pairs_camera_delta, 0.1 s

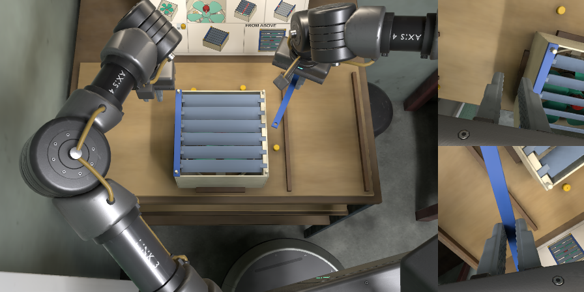R 168 -144 952, -1 30 95, -91 -40 11, 13. L -144 -110 928, -1 31 95, 100 0 1, 19. Base. Camera 1045, 1 -31 -95

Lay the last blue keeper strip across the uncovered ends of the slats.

R: position x=-14 y=+49 z=-22 rotation rx=-0.3 ry=-4.7 rz=-14.3 grip=-13 | L: position x=+0 y=+0 z=+0 rotation rx=+0.1 ry=+0.0 rz=+0.0 | base forward=+0 left=+0 turn_left=+0.0
